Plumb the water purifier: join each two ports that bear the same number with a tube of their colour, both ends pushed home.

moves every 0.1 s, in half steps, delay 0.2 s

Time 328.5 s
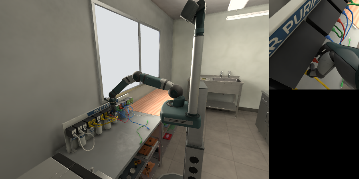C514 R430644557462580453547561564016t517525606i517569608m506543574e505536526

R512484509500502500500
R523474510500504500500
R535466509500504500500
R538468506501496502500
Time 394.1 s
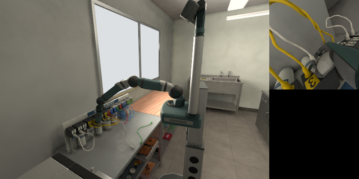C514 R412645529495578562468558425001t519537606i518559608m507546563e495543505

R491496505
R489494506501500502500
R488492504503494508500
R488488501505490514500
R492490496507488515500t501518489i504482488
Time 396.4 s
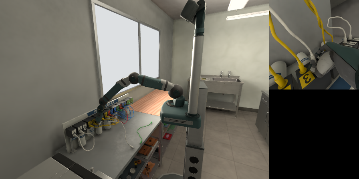C514 R408643530476572566470559425001t521536606i519559608m507546563e497536504

R503502500t500497501i499503500
R506502498498504501500t500495501i499505500
R510502497497508502500i500504500
R512500493497510502500
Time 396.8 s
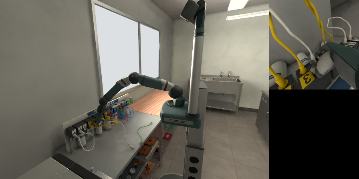C514 R409643530477572565469558425006t521533607i518562608m507546563e497536504

R514498492496510501500t499499499m500499503
R514498489496510501500t498499499m500499506
R513498490495510504500i499501499
R513498490495510504500t498499500m500500506
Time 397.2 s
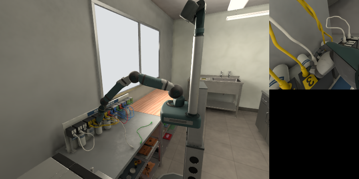C514 R412643528480574565463556426008t520531607i518564608m507545565e498533504

R513498490497510502500i499502500m500500505
Rm500499505
Rt499499500m500500502
R502498496500500500500m500500502
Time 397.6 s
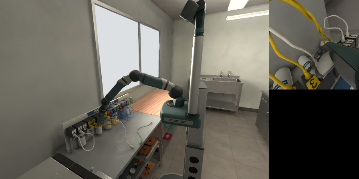C514 R414643527483575564457553427009t518530606i518564607m507544572e499531503

hold
hold
R501500494t500505500i500496500
R502502496
Ri501495500
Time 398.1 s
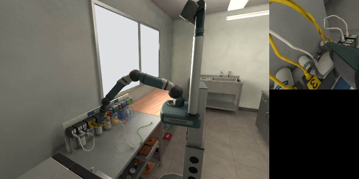C514 R414643527483575564456553427010t518529606i518565608m507544574e499531503

Ri501495500
Rt500501500i501495500
Rt500501500i500495500
Rt500502500i500495500
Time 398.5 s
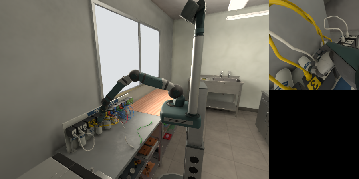C514 R415644527483575564457553427002t518534606i519558608m507544574e499531503

Rt500503500i500501500
R492498503t500499500i500499500
R486496508t501507495i502492495m500499499
R483498511t502515491i504484490m500500497
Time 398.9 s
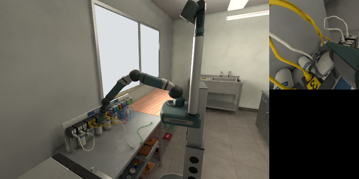C514 R415644526483575564457553427000t518536607i519556608m507544574e499531503

R481498512t502521486i504480485
R479498516t502520487m500500497
R475496520m500500497
R476494521i504481487m500500497
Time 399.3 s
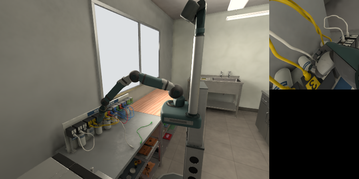C514 R413644527484575564458553427000t519537605i519554607m507544571e498533503

R476492524t501519489m500500497
R483496523501500502500
R484496522m500500497
R485496519500502503500
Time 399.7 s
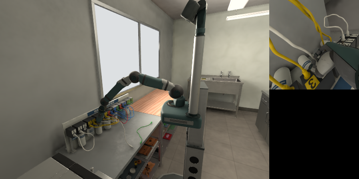C514 R412644528484575564458554427000t519538604i520554606m507544568e498534504

R487496513
R489494506m500500497
R493494500
R499496496
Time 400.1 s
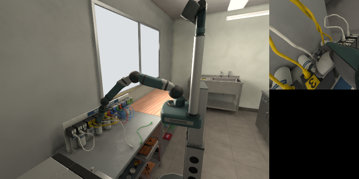C514 R412644528483575564458554427000t519538604i519555606m507544566e498534504

R505496494500502503500
R507496492
R505498494500500500500t502517489i504481487m500501499
R505498494t503518488i505480486
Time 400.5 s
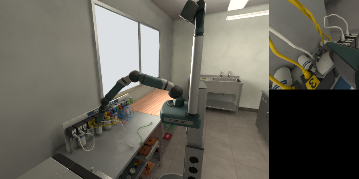C514 R413644528483575564457553427000t518538605i519554608m507544563e498532504

Rt503520487i505479485
Rt503519487i505480485
R503498498t502513492i503487490m500499503
R502500499t500500499i500502497m500498507
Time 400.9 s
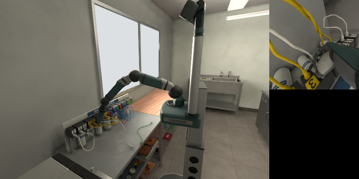C514 R413643527483575564457553427000t518538606i519554608m507545562e498532503

R500500500t499492499i498513499m500499507
R502498499t499488501i498515499m499500509
R503498498t499487501i498515500
R507494492t500493501i499512500
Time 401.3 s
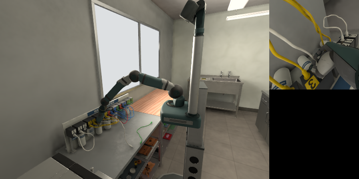C514 R413643527483575564457553427000t518536605i519557607m507543568e498532503

R509486483500498500500i499509500
R511476469500496500500i499507500
R517464454500492500500t500501500
R521454446i499505501
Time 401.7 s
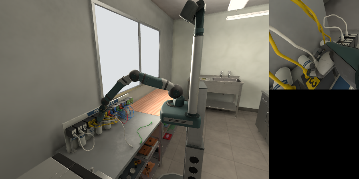C514 R414642527483575564457553427017t517524606i517570607m506544574e499529503

R526450445499496506500
R529452452499500511500i499504501
R545456463498504514500i500498500
R560454466495506516500i501495500
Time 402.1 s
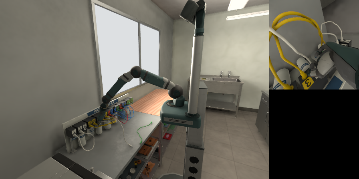C514 R418634519479574563458552426019t517525606i516574608m506544574e504519499

R579452459496506521500
R592454452494506525500i500497500
R602468449492508526500
R606486451491506525500i500499500
